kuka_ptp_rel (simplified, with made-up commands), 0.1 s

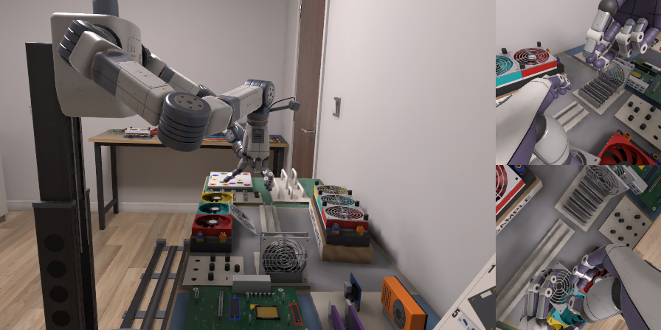R joints 58 33 -64 103 69 -94 152, 509 -68 1054, 1 71 -71, -1 -71 -71, 14, tips 15 32 124, 24 62 125, 7 61 126, -10 40 66, -22 40 59. L joints 57 40 -93 98 86 -15 28, 471 -12 972, -32 -62 -72, -87 49 -4, 96, tips 15 26 114, 21 -120 114, 4 -121 116, -13 -121 112, -28 -117 92. Torso joints 861. Base. Camera 419 -1158 1299, 5 97 -22, 100 -4 3

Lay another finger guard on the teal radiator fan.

R: PTP_REL {A1 -0.01, A2 0.03, A3 0.01, A4 -0.05, A5 0.02, A6 0.03, A7 -0.07}
R: GRIP(14.8)
L: PTP_REL {A1 -1.70, A2 -0.76, A3 2.76, A4 -2.18, A5 5.83, A6 -4.01, A7 -8.85}
